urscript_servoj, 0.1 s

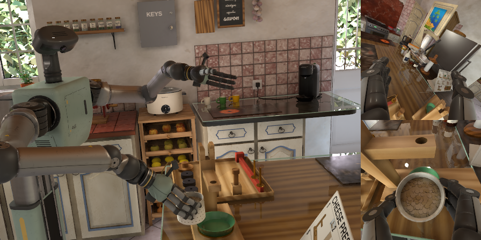R joints 83 75 -99 124 -28 -29 -169, 596 -265 123, 74 25 -63, 32 -95 0, 84, tips 0 -52 145, 23 45 147, 0 49 147, -23 48 147. L joints 65 54 -41 115 -35 -24 -154, 694 147 456, 85 -51 -7, -44 -78 44, 126, tips 0 76 145, 23 -74 147, 0 -74 147, -23 -74 147. Torso joints 804. Base. Camera 774 -1299 675, -17 95 -26, 98 16 -7
servoj([1.4542, 1.3124, -1.7220, 2.1667, -0.4811, -0.5066, -2.9458]) # right
rq_move(86) # right
set_thumb([0.000, -0.052, 0.145]) # right
set_index([0.023, 0.045, 0.147]) # right
set_middle([0.000, 0.049, 0.147]) # right
set_ring([-0.023, 0.048, 0.147]) # right
servoj([1.1419, 0.9476, -0.7079, 2.0050, -0.6195, -0.4141, -2.6818]) # left
rq_move(0) # left
set_thumb([0.000, 0.076, 0.145]) # left
set_index([0.023, -0.074, 0.147]) # left
set_middle([0.000, -0.074, 0.147]) # left
set_ring([-0.023, -0.074, 0.147]) # left
set_torso([0.804])
set_base([0.000, 0.000, 0.0000])

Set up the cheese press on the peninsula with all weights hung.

servoj([1.4584, 1.2980, -1.7180, 2.1533, -0.4945, -0.5045, -2.9373]) # right
rq_move(117) # right
set_thumb([0.000, -0.034, 0.145]) # right
set_index([0.023, 0.036, 0.146]) # right
set_middle([0.000, 0.038, 0.147]) # right
set_ring([-0.023, 0.038, 0.147]) # right
set_base([0.000, 0.000, 0.0001])
